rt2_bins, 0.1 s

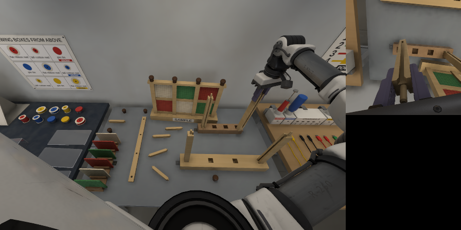R 839 -99 1038, 1 0 -100, -68 73 -1, 23. Base. Head 26 48. Camera 241 35 1453, 60 29 -74, 44 -90 0

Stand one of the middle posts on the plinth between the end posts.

0 120 127 130 128 128 142 255 128 128 128 128 128
